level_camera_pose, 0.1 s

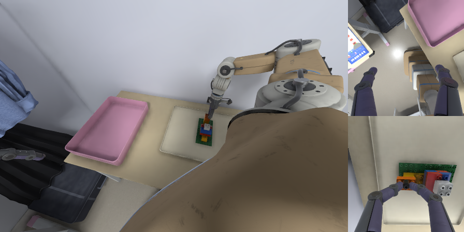R 224 561 461, 0 100 -1, -24 -1 -97, 10, tips 0 -13 145, 0 13 145. L -408 302 55, 0 100 0, 71 0 71, 126, tips 0 75 146, 0 -74 147. Base. Head -45 51. Camera 1391, 0 78 63, 100 0 0
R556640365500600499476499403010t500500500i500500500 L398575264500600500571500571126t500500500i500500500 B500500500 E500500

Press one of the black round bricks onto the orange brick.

R556641365500600499476499403000t500514494i500481491
